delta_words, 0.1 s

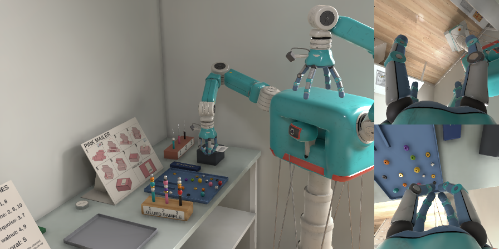R 69 753 1864, 1 100 1, 99 -1 14, 12, tips 0 -13 123, 13 0 123, 0 13 123, -13 0 123. L 378 314 1231, -1 100 0, -75 -1 67, 126, tips 0 73 123, 73 0 123, 0 -73 123, -73 0 123. Base. Camera 1713, -1 31 95, 100 4 0

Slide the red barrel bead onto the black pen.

R right 27 down 37 near 43 tipaway 0 open 1t500500500i501500500m500501500r499500500 L right 0 B500500500
